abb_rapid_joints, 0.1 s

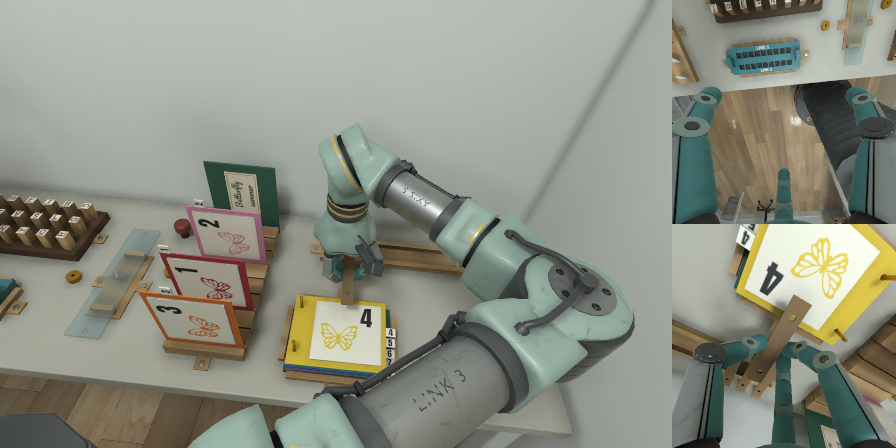R joints 71 83 -70 111 -129 111 104, 377 -480 75, 1 -1 -100, 40 92 0, 12, tips 0 -30 146, 6 2 147, -6 2 147. L joints 123 32 -97 89 -107 127 -77, 483 165 328, 0 0 -100, 0 -100 0, 142, tips 0 82 147, 71 -41 147, -71 -41 147. Torso joints 295. Base. Camera 13 -316 595, 65 -26 -71, -32 -94 5
T_ROB_R: MoveAbsJ [70.6,83.4,-69.6,110.8,-128.6,111.4,104.3], vmax, fine, tool0;
T_ROB_R: g_MoveTo 12.1;
T_ROB_R: Set_thumb [0.0,-29.8,145.9];
T_ROB_R: Set_index [5.8,2.2,146.9];
T_ROB_R: Set_middle [-5.8,2.4,146.8];
T_ROB_L: MoveAbsJ [123.4,31.5,-96.7,88.6,-106.8,126.8,-76.6], vmax, fine, tool0;
T_ROB_L: g_MoveTo 142.1;
T_ROB_L: Set_thumb [0.0,82.0,146.6];
T_ROB_L: Set_index [71.1,-41.0,146.5];
T_ROB_L: Set_middle [-71.1,-41.0,146.5];
Set_torso [294.8];
Set_base [0.0,0.0,0.0];

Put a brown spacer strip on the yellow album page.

T_ROB_R: MoveAbsJ [68.6,84.6,-68.6,125.0,-127.8,110.7,117.7], vmax, fine, tool0;
T_ROB_R: g_MoveTo 0.0;
T_ROB_R: Set_thumb [0.0,-23.1,144.1];
T_ROB_R: Set_index [-4.5,-2.7,140.8];
T_ROB_R: Set_middle [3.3,-2.6,141.0];
Set_base [-0.2,0.0,0.0];
